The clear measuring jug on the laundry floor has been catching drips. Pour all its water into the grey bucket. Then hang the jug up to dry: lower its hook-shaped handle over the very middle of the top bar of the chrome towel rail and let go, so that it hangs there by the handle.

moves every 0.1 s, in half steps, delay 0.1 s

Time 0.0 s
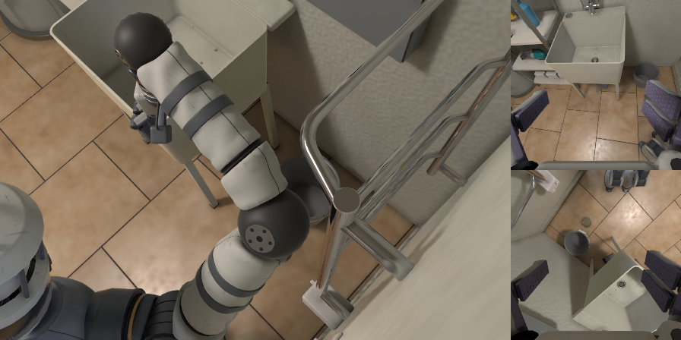C567 R455668335500600500400500506120e492639286 L342667333536565567579518441120e272675283

hold
R499504504
R494520518498500498500
R486548540495498497500
R478584566495498495500e471506543
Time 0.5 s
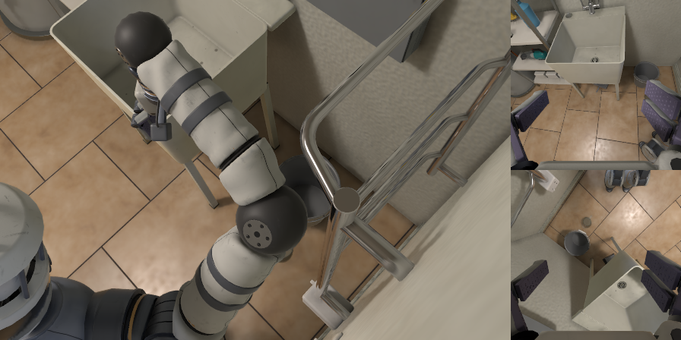C567 R454673339501600498400501505120e491639290 L342667333536565567579518441120e272675283

R476626585494496491500e457510558
R480664594495492487500e448522573
R487702593496486482500e439538585
R499732582498476480500e430556591
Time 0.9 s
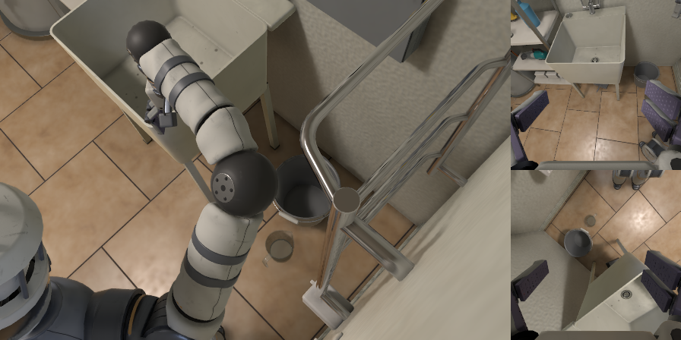C567 R450708358512599492401512499120e479645306 L342667333536565567579518441120e272675283

R515752560497464476500e423574588
R537766537496448472500e420594585
R554748513492432473500e425604568
R562722493484418473500e429614552
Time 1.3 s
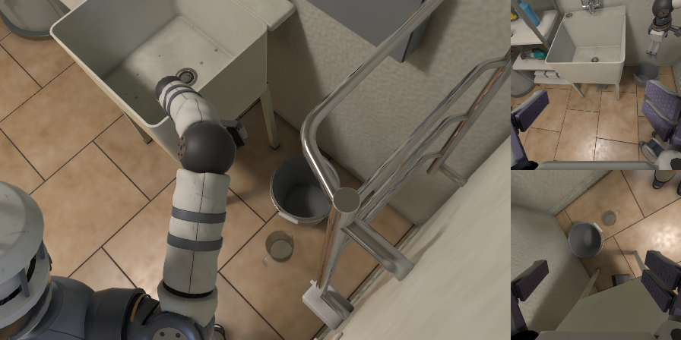C567 R457763367534594493412529462120e461666325 L342667334536565567579518441120e273675283

R557700477476406475500e434620537
R542684466471400480500e435622522
R526660462468400484500e440616507
R513638458464402485500e445608493
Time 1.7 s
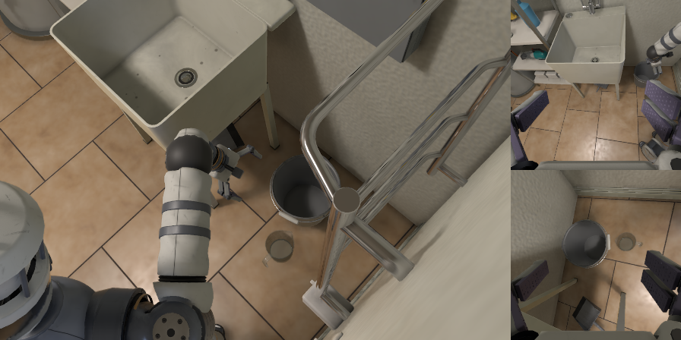C567 R466799362549587502456526414120e451686330 L342667334536565567579518441120e273675284

R503616456464410487500e452594486
R493596460467422491500e462580484
R490576465472436494500e471562482
R490554473481452496500
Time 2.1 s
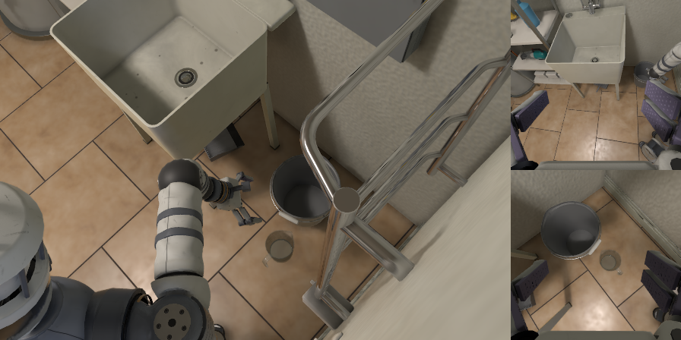C567 R466825352552585512523499403120e440711327 L342667333536565567579518441120e272675284

R490534482487468499500
R495516489494486499500
hold
R500500500
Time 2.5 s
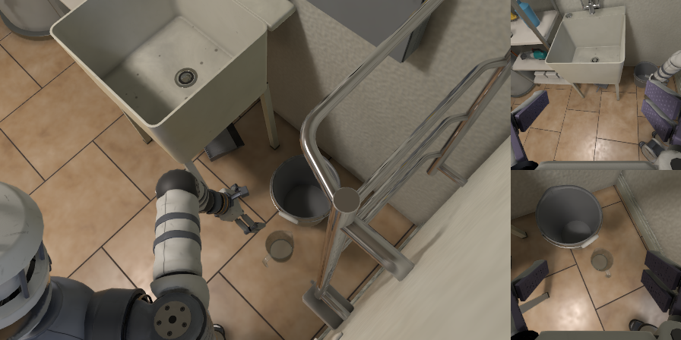C567 R465829350551585514537494407120e438715325 L342667333536565567579518441120e272675283

hold
R500500500500500500500
R500504498 L500504502
R499514496498500500500e499512504 L500512502498500500500e500510502
R501524494e505520511 L501522504e499518504
R501532494498500500500e506528517 L499530504e500530508
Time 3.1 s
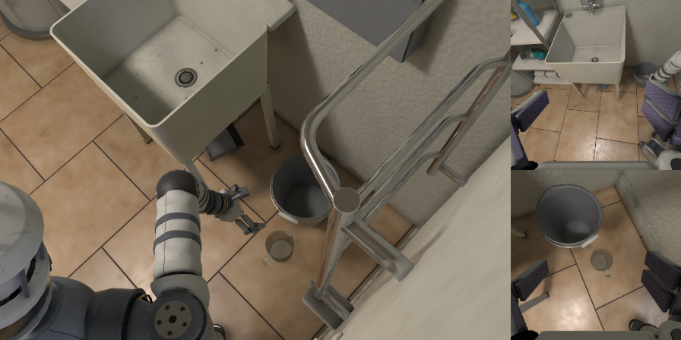C567 R465831349551585513537492407120e439718326 L342669334536566566579517441120e272677284

R500534500e502530518 L500534502500500500500e500538510
R500542498e502540518 L500544500e500544510
R500548500e505546515 L500548500e499548504
R500550502e509550512 L500550500e498548502
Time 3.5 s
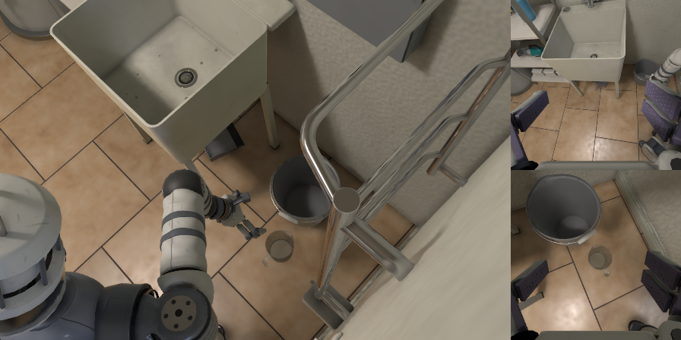C567 R465840348551585513537492407120e440726329 L342678334535566566579517441120e272686285

R501542504e507542513 L500542498e499544504
R501536504e501536512 L500538498e501540506
R500538500e498536511 L500538500e501540506
R500542502e498542509 L500542500e499544504
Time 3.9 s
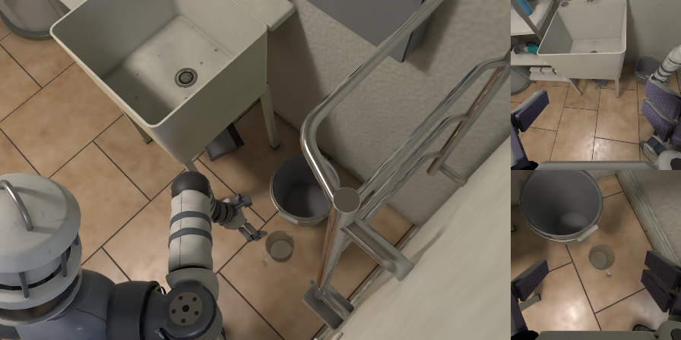C567 R465850348551585513537492407120e441735332 L342687334535566566579517441120e272696286

R499540504e497538507 L500540500e501542506
R498538502e497538507 L500538500e499540504
R500538500e497538507 L502538500e501540504
R500540500e497540507 L502540500e499542504
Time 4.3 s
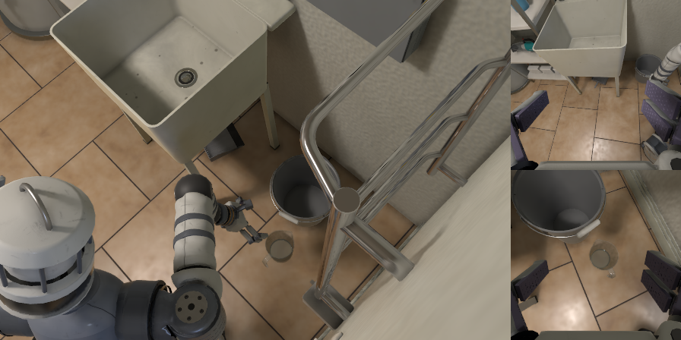C567 R465859348551585513537492407120e440744333 L342696334535566566579517441120e272705287

R501542504e499542504 L500544500e499544504
R500542502e501542504 L500540500e499542504
R500538500e503538505 L500538500e499540506
R500536500e506536507 L500536500e499538506
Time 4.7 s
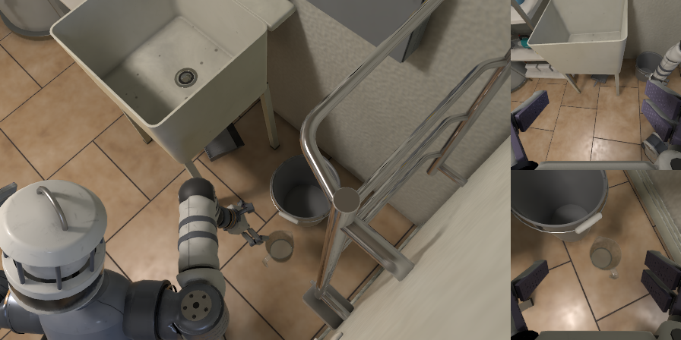C567 R465867349551585513537492407120e440751334 L342704334536566566579517441120e272712288

R500538502e508538508 L500538500e499540506
R500544500e510544508 L500544500e499544506
R500546500e506546507 L500546500e500546508
R500540502e502540508 L500540502e500542510
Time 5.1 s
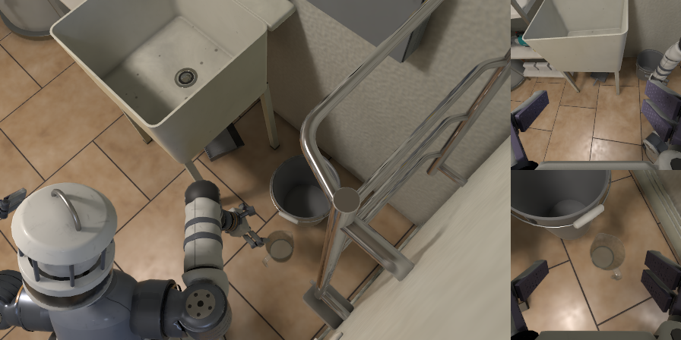C567 R465876348551585513537492407120e442760336 L342713334536566567579517441120e272721289

R500538502502500500500e500538510 L500538502e500540510
R500542500e498542511 L500542500e500544510
R500542500e498542511 L500544500e501546512
R500540502e498538511 L500540500e501544514
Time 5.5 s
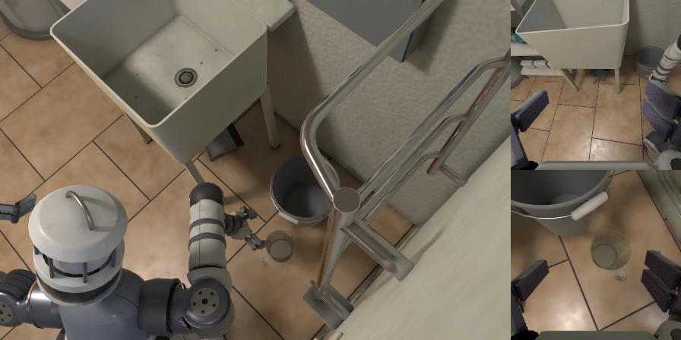C567 R465886349551585513537493407120e442771339 L342723334536566566579517441120e272732292

R500540502e498540511 L500540500500500500500e501544516
R500538502e497536513 L500538500e501542516
R500538500e497536515 L500538500e504542518
R500532502e498532517 L500534500500500500500e505540523
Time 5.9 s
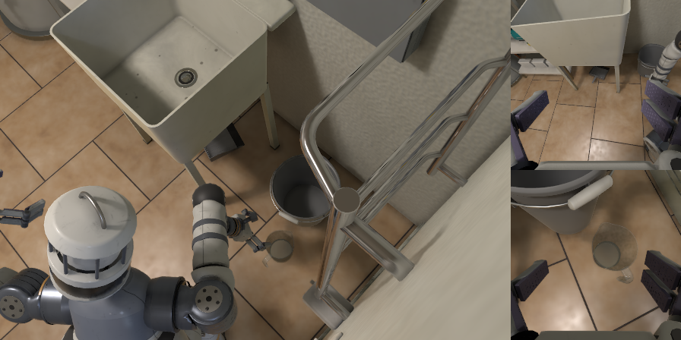C567 R465895349551585514537493407120e441779341 L342732334536565567579517441120e272742295

R500526502e497526515 L500526498e505532523
R500518502e498518511 L500518498e503522516
R500508502502500500500 L502508498e502510508
L502502498500500500500
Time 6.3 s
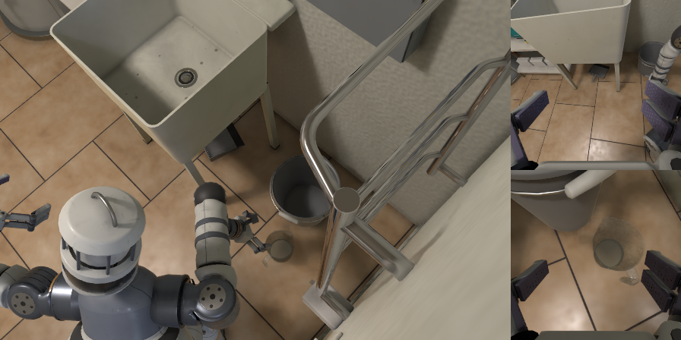C567 R465899350551585514537493407120e441783344 L342737334536565567579517441120e273747299

hold
hold
hold
hold
R506516501500500500472
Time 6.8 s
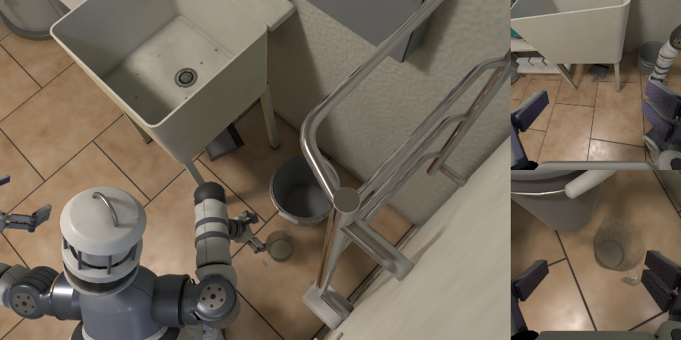C567 R465899350551585514537494407120e441783344 L342737333536565567579518441120e273747299

R513532503500500500460
R518540506500500500460
R520542506500500500460
R522542506
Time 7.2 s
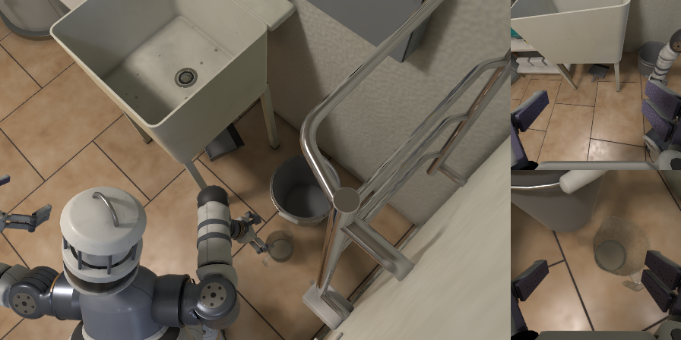C567 R467905351551585514537494407119e443788342 L342737333536565567579518441120e273747299

R520540508500500500460
R520540508500500500460
R522538506500500500460
R522536506500500502474
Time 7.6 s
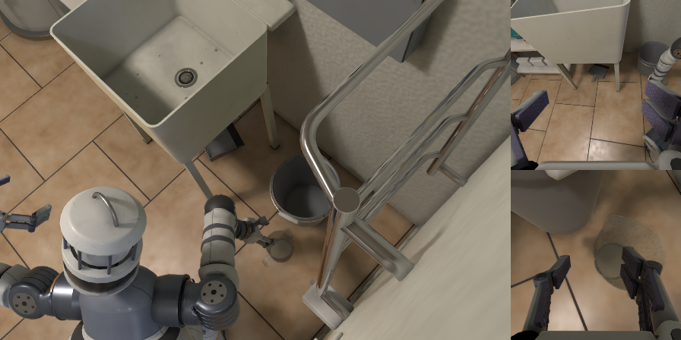C567 R472914352552585514536493407060e446798339 L342737333536565567579518441120e273747299

R520534506500500502495
R519532504
R515528503
R509516502
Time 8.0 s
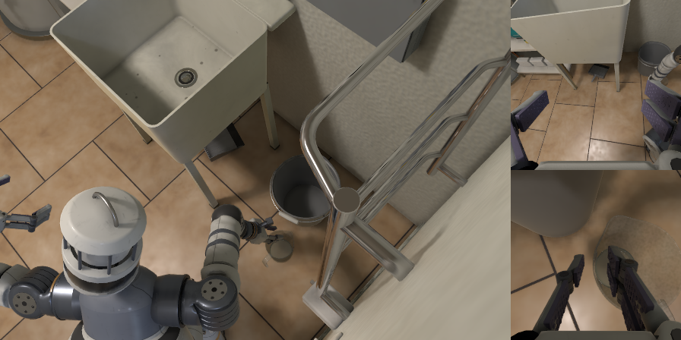C567 R477921353551585513536493407033e450806334 L342737333536565567579518441120e273747299

hold
hold
R500500500500500500467
hold
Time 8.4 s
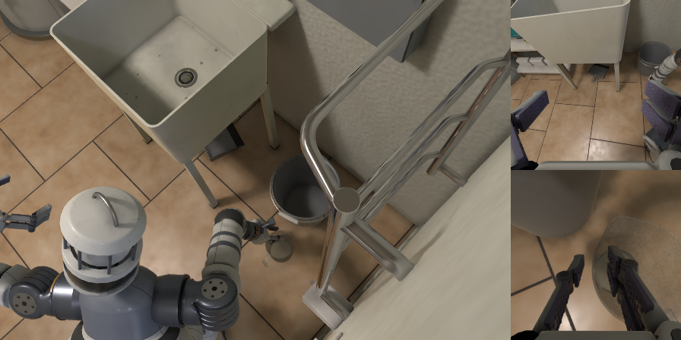C567 R478923353551585513536493407033e451808333 L342737333536565567579518441120e273747299

hold
hold
hold
hold
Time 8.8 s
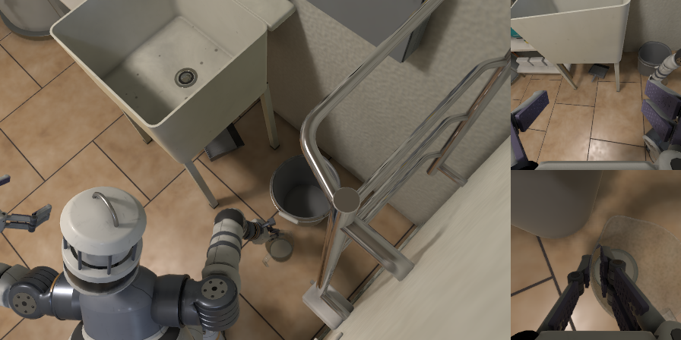C567 R478923353551585513536493407011e451808333 L342737333536565567579518441120e273747299

hold
R500500500
hold
hold
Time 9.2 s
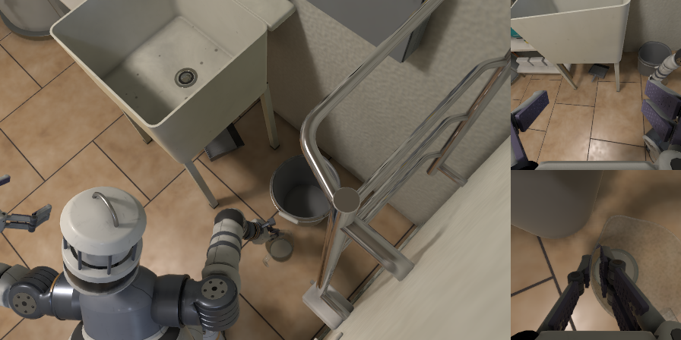C567 R478923354551585514536493407011e451808333 L342737333536565567579518441120e273747299

R496490501502506500500
R493476504504512501500
R488460509505520503500 L498500500
R486450509505528503500e507448531
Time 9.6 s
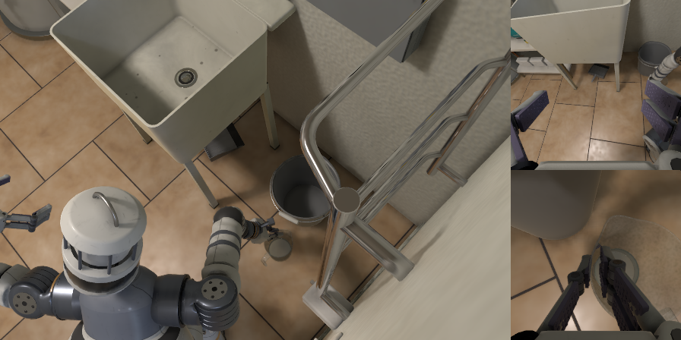C567 R477920354551585513530496405011e450803336 L342737333536565567579518441120e273747299

R482438512507534505500e509440533
R482434512509536504500e507436531
R482434512509536504500 L500500500
R482436510509536504500
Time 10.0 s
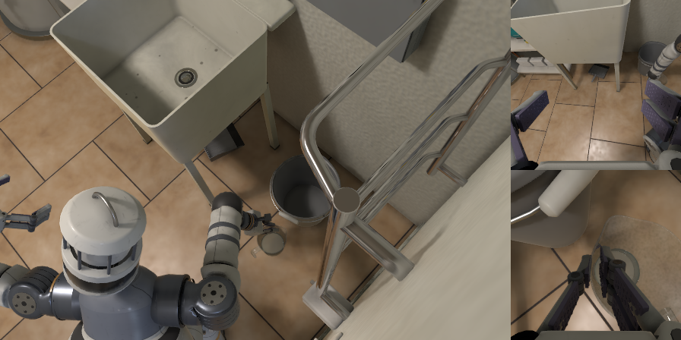C567 R473907357550587506506503400011e451789343 L342737333536565567579518441120e273747299

R480436512509536504500
R482436512507536505500
R482436512507536505500
R480434512509536504500
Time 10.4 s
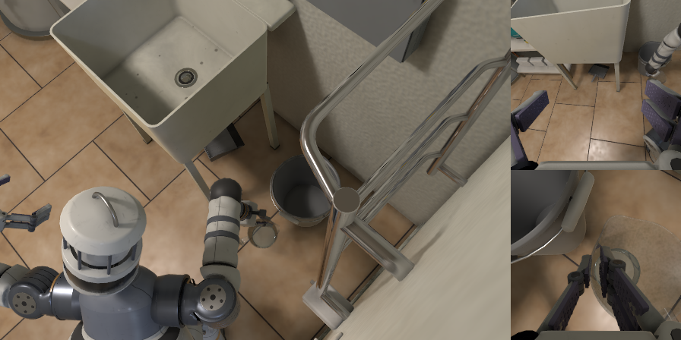C567 R469893359547588499479510403011e453775346 L342737334536565567579518441120e273747299

R482436512509536504500e520446506
R483438514507536505500
R486442513507536505500
R488444513509534504500
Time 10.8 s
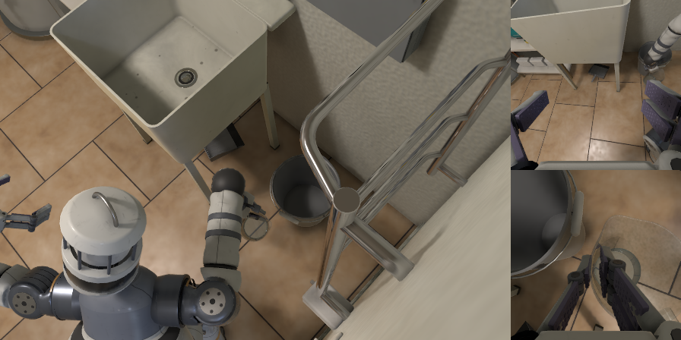C567 R465881362543590494457514411011e456766347 L342737334536565567579518441120e273747299

R493450514509534504500
R495452515510536506500
R499454516510536506500
R503456516509534504500
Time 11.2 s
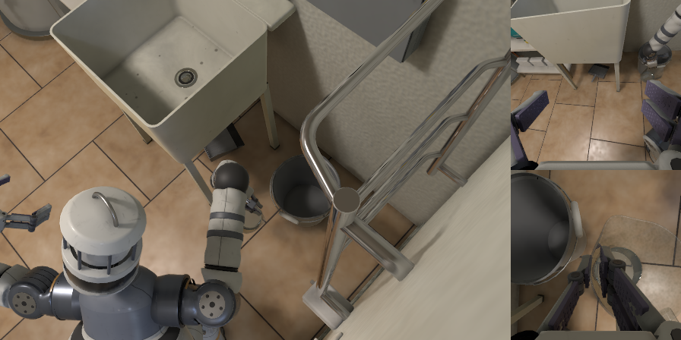C567 R463869365536593489432519429011e461754346 L342737334536565567579517441120e273747299

R503462516509534504500
R506464517510536506500
R510468518510536506500e537484490
R514470517509534504500e533486491
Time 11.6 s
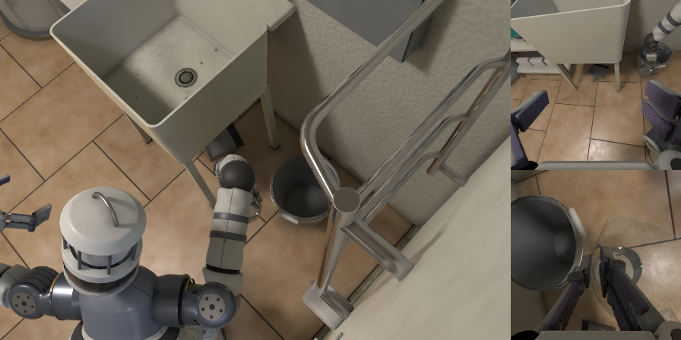C567 R464861368530594487417520448011e465750345 L342737334536565567579517441120e273747299

R518472517509534504500
R518474519510534506500
R521476520510534506500
R523480520510534506500
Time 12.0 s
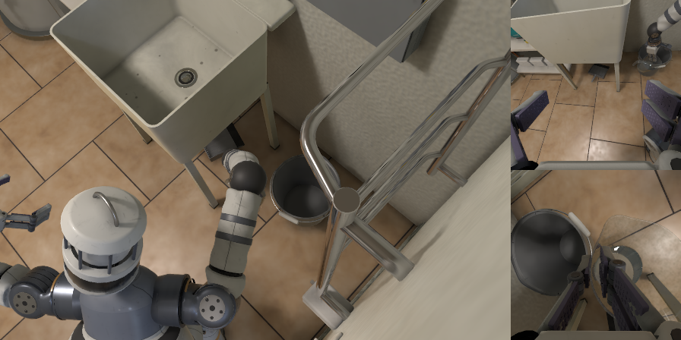C567 R468855373522597487405519477011e473746342 L342737333536565567579517441120e273747299

R527484519510534506500
R529484520509534504500
R531486520509534504500
R533488521511534506500
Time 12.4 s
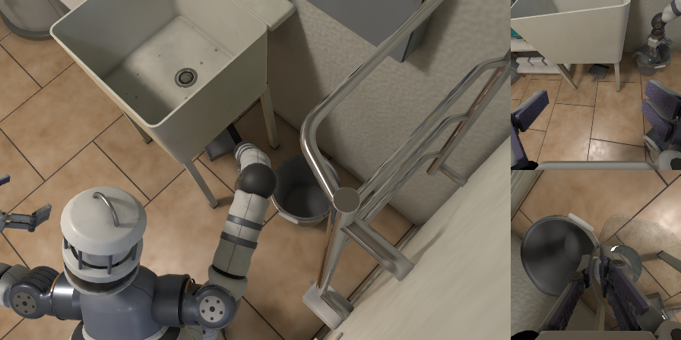C567 R474851377515598488401516504011e479745339 L342737334536565567579517441120e273747299

R535490521511534506500
R536492523510534506500
R535494521510534506500
R537494521511536504500
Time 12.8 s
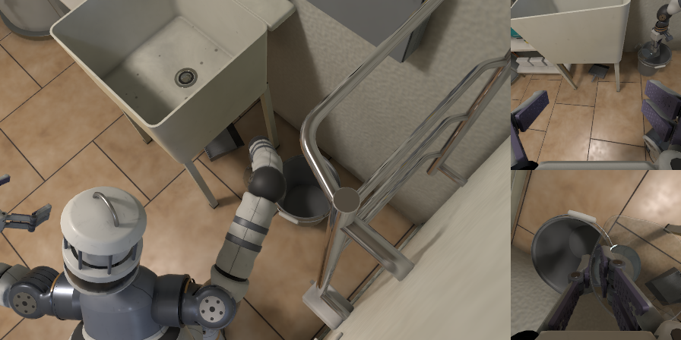C567 R482850381508599492405510531011e484746337 L342737334536565567579517441120e273747299

R538492523511536504500
R538492523511534506500
R538492523511534506500
R538492523511534504500
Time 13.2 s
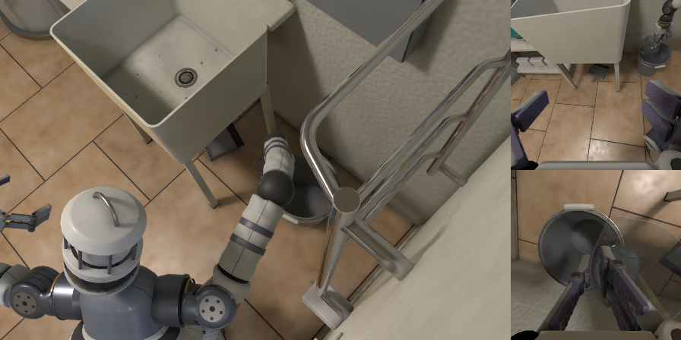C567 R489849386504600498415505552011e488747336 L342737334536565567579517441120e273747299

R537492521509534504500e524514489
R537492521510534506500e521514491
R538492523511534506500e515512495
R538492523513534503500e515510495
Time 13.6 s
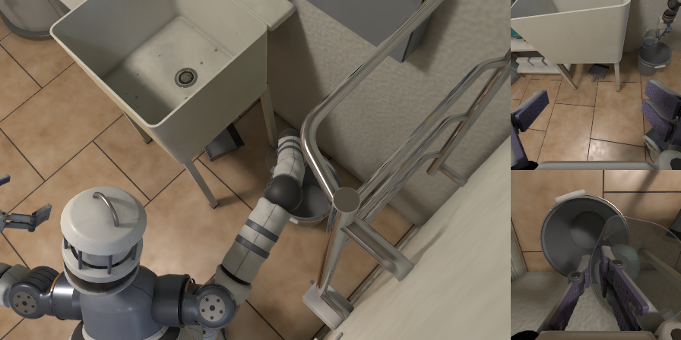C567 R498847391500600504434497575011e492751333 L342737334536565567579518441120e273747299

R533494519511530504500
R528494516509526504500
R523494513507522503500
R519496510506516501500
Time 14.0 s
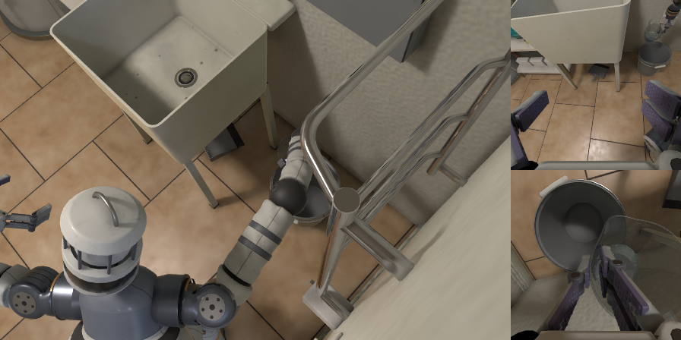C567 R505846395499599511453490588011e494753332 L342737334536565567579518441120e273747299

R510496506504508501500
hold
hold
hold
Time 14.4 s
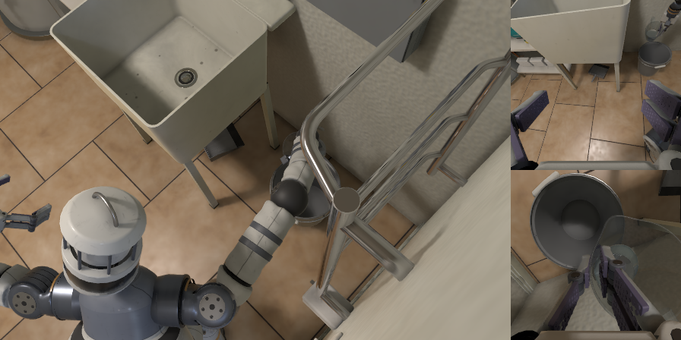C567 R507846396498599513458488590011e495754332 L342737334536565567579518441120e273747299

R510504498501504494500
R521510493501508487500
R534516488500512482500
R546520484499516478500
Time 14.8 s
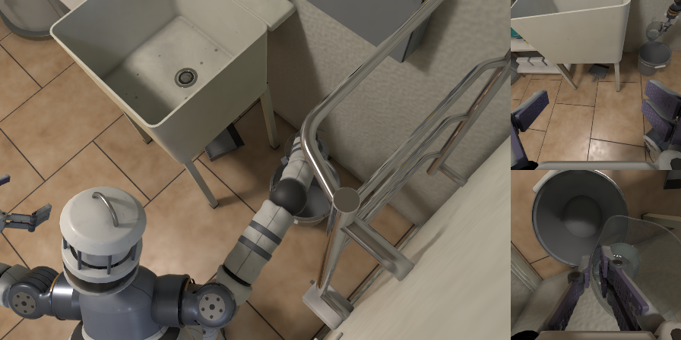C567 R510848395505599513461490592011e493753333 L342737334536565567579518441120e273747299

R553526480500518473500
R553526480500518471500
R545526480498518472500
R537524482501518475500
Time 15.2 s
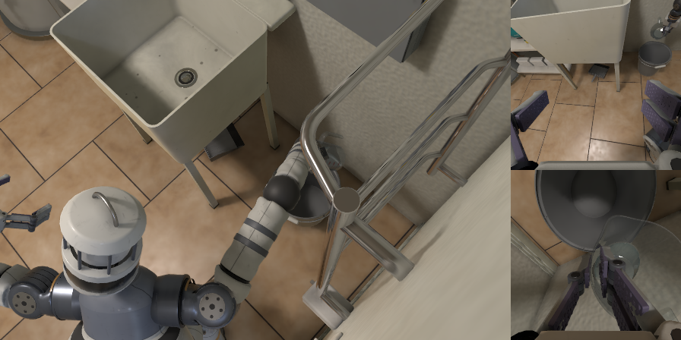C567 R521854391526596509473498596011e488756337 L342737334536565567579518441120e273747299

R525518484504518479500
R517516484504516481500
R511514485502514481500
R505514487503514485500
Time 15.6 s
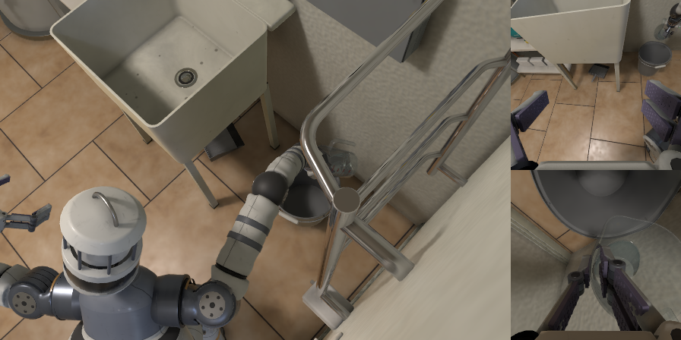C567 R527858387542591506486500599011e480759341 L342737334536565567579518441120e273747299

R501512487503512487500
R499510488503510487500
R498508490504510489500
R498508490504510489500
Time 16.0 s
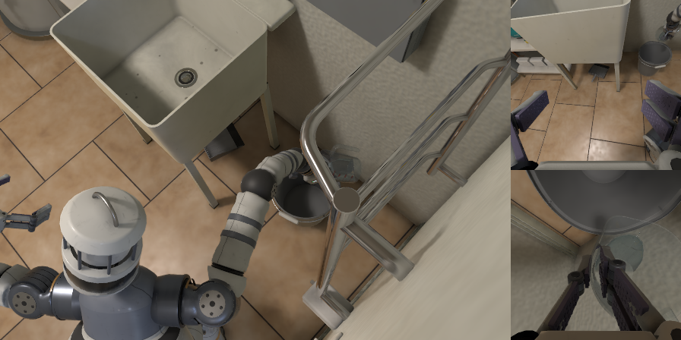C567 R527861384551586503495499600011e474762344 L342737334536565567579518441120e273747299

R498508490504510489500
R496506491504510489500e479512507
R496508491504510491500e479512505
R496508491504508491500e479516507
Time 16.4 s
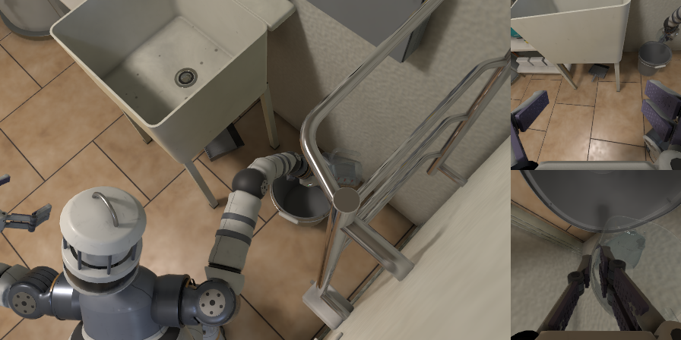C567 R526863382557582501503497600011e469765345 L342737334536565567579518441120e273747299

R494506491504508489500e477518507
R496506491504510489500e473520506
R496506493504508491500
R494508491504508491500
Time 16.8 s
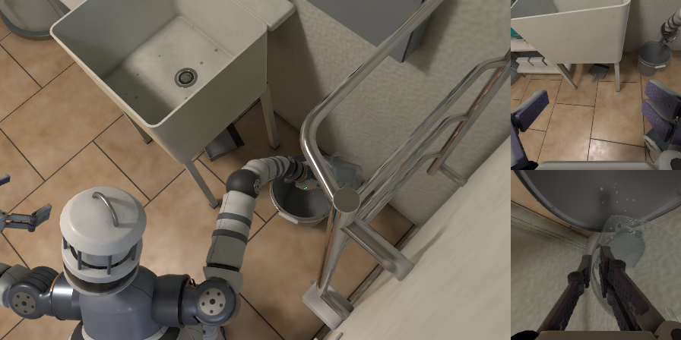C567 R526865380563578499509494599011e465768346 L342737334536565567579518441120e273747299

R494506491504508489500
R494504493503508487500
R496506491503508487500
R496506491504508489500
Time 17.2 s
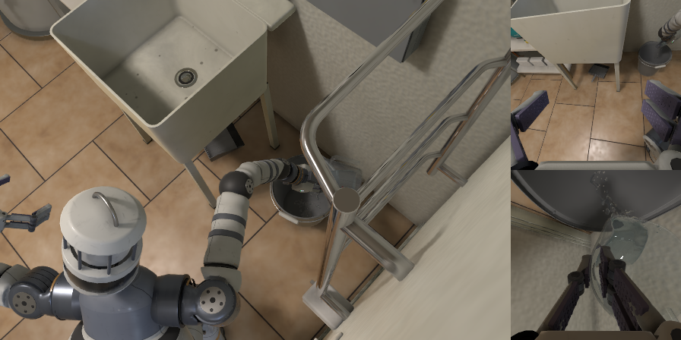C567 R525867378569572496515491598011e458773346 L342737334536565567579518441120e273747299

R494504493503506487500
R492502493501506487500
R495500495501506485500
R495502495501504485500
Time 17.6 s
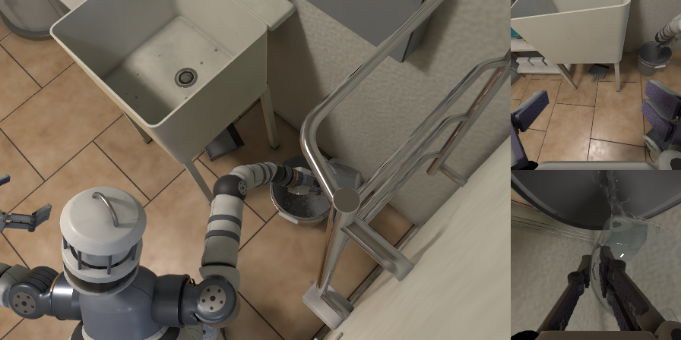C567 R523868376575566493520488597011e454778346 L342737334536565567579518441120e273747299

R495500497501502485500
R495498497501502485500
R493496497499502486500
R494494499499500484500
